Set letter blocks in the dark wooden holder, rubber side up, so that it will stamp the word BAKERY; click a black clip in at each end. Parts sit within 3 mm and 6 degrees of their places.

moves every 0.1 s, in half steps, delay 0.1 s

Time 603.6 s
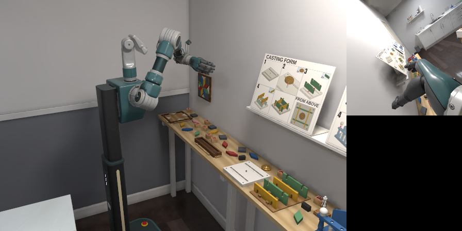C521 R557588677596527495496497400096t515488623i521606624m504606625r487607622l472604602e496542631

B517569500
B517569500
B517568500
B517566500
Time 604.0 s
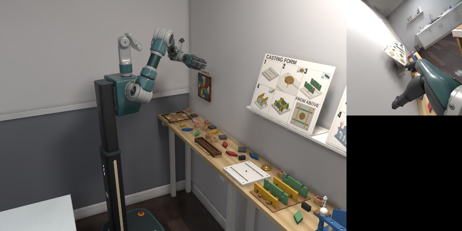C521 R547588705596527495496497400096t515488623i521606624m504606625r487607622l472604602e486542659

B516564500
B516561500
B515558501
B514553501
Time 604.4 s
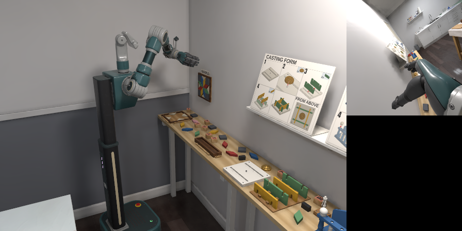C521 R538588731596527495496497400096t515488623i521606624m504606625r487607622l472604602e478542685

B512548500
B511543500
B509538500
B508532500
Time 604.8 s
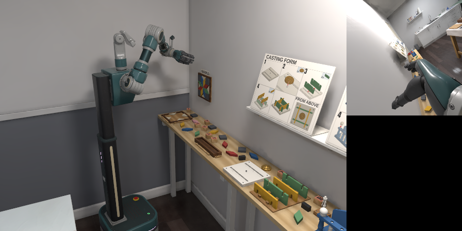C521 R532588750596527496496497400096t515488623i521606624m504606625r487607622l472604602e471542705

B506525500
B505518500
B503511500
hold
